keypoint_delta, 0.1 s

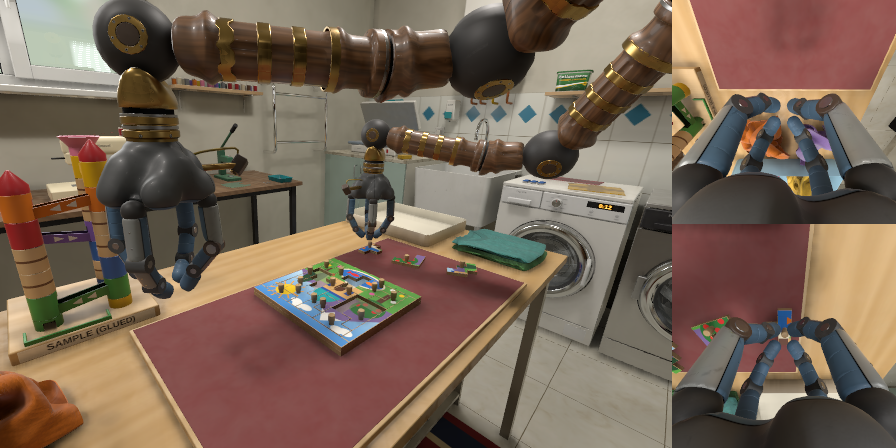R 108 314 921, -1 100 0, 1 0 100, 21, tips 0 -20 179, 21 0 179, 0 20 179, -21 0 179. L -215 207 395, 0 100 0, 100 0 -1, 22, tips 0 20 179, 21 0 179, 0 -21 179, -21 0 179. Camera 388, 1 30 95, 100 -3 0

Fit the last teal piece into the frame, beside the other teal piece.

R505516506502501502502500502t500500500i500500500m500500500r500500500 L500500500495501500504501500t500500500i501500500m500500500r500500500
